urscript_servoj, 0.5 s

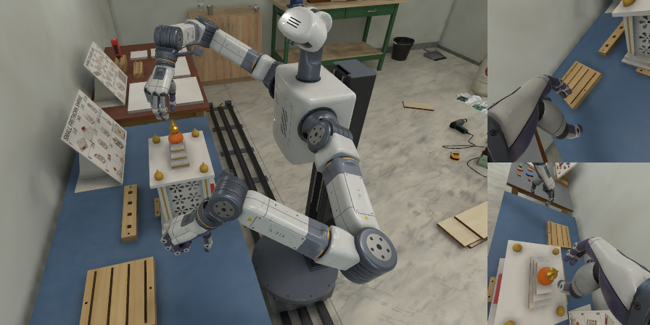R joints 120 34 -91 99 113 -64 7, 503 -23 407, 0 0 -100, 50 87 0, 39, tips 15 20 124, 24 74 125, 6 74 125, -10 40 67, -22 39 59. L joints 31 75 -12 113 80 -77 8, 498 380 248, 1 0 -100, -94 34 -1, 66, tips 15 -6 124, 24 -88 126, 6 -88 125, -10 -40 66, -21 -39 60. Torso joints 686. Base. Camera 477 873 895, -18 -76 -63, -97 24 -1
servoj([2.0890, 0.6005, -1.5956, 1.7199, 1.9663, -1.1239, 0.1208]) # right
rq_move(152) # right
set_thumb([0.015, 0.020, 0.124]) # right
set_index([0.024, 0.074, 0.125]) # right
set_middle([0.006, 0.074, 0.125]) # right
set_ring([-0.010, 0.040, 0.067]) # right
set_little([-0.022, 0.039, 0.059]) # right
servoj([0.5470, 1.3017, -0.2110, 1.9803, 1.3964, -1.3354, 0.1334]) # left
rq_move(79) # left
set_thumb([0.015, -0.006, 0.124]) # left
set_index([0.024, -0.088, 0.126]) # left
set_middle([0.006, -0.088, 0.125]) # left
set_ring([-0.010, -0.040, 0.066]) # left
set_little([-0.021, -0.039, 0.060]) # left
set_torso([0.686])
set_base([0.000, 0.000, 0.0000])

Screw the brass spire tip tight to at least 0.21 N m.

servoj([2.0885, 0.5992, -1.5954, 1.7168, 1.9671, -1.1249, 0.1190]) # right
set_little([-0.021, 0.039, 0.059]) # right
servoj([0.0887, 1.3419, 0.1521, 2.1522, 1.4326, -0.9852, 0.0831]) # left
rq_move(148) # left
set_thumb([0.015, -0.018, 0.124]) # left
set_index([0.024, -0.075, 0.126]) # left
set_middle([0.006, -0.074, 0.126]) # left
set_base([0.000, 0.000, -0.0002])
